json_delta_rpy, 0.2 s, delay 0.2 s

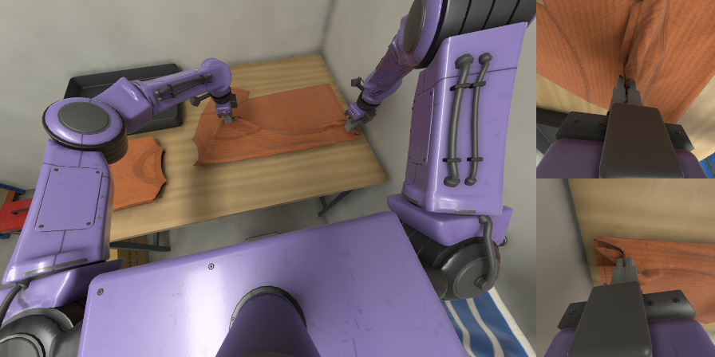R 503 -422 867, 9 0 -100, -27 96 -3, 4. L 636 37 872, 14 0 -99, -99 7 -14, 8. Base. Head -12 66. Camera 108 -12 1425, 40 -8 -91, -21 -98 0

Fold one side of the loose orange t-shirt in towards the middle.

{"right": {"position": {"x": -5.3, "y": -1.2, "z": 6.4}, "rotation": {"roll": -0.2, "pitch": 0.4, "yaw": 4.5}, "grip": 0.00}, "left": {"position": {"x": -12.5, "y": 2.0, "z": 18.9}, "rotation": {"roll": -0.3, "pitch": 0.9, "yaw": 0.6}, "grip": 0.06}}
